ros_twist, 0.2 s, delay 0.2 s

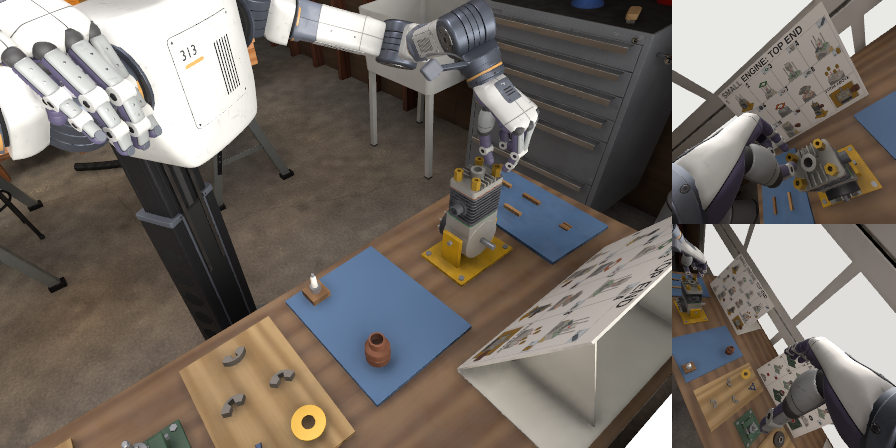R 292 -344 495, 0 0 -100, 100 0 0, 96, tips 15 -12 123, 21 106 124, 4 106 125, -13 107 122, -28 104 102. L 617 87 224, -1 0 -100, -90 44 1, 8, tips 16 -30 124, 15 -64 125, 6 -43 71, -10 -40 62, -21 -39 57. Base. Camera 659 -577 668, -37 65 -67, 91 41 -10

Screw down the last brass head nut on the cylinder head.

right_twist: {linear: {x: 0.000, y: 0.000, z: 0.000}, angular: {x: 0.00, y: 0.00, z: 0.00}}
right_gripper: {position: 0.096}
right_thumb: {thumb_x: 0.000, thumb_y: 0.000, thumb_z: 0.000}
right_index: {index_x: 0.000, index_y: 0.000, index_z: 0.000}
right_middle: {middle_x: 0.000, middle_y: 0.000, middle_z: 0.000}
right_ring: {ring_x: 0.000, ring_y: 0.000, ring_z: 0.000}
right_little: {little_x: 0.000, little_y: 0.000, little_z: 0.000}
left_twist: {linear: {x: 0.003, y: -0.001, z: 0.001}, angular: {x: -0.01, y: 0.01, z: 0.05}}
left_gripper: {position: 0.009}
left_thumb: {thumb_x: 0.000, thumb_y: 0.000, thumb_z: 0.000}
left_index: {index_x: 0.000, index_y: 0.000, index_z: 0.000}
left_middle: {middle_x: 0.000, middle_y: 0.000, middle_z: 0.000}
left_ring: {ring_x: 0.000, ring_y: 0.000, ring_z: 0.007}
left_little: {little_x: 0.000, little_y: 0.000, little_z: 0.000}
cmd_vel: {linear: {x: 0.000, y: 0.000}, angular: {z: 0.00}}
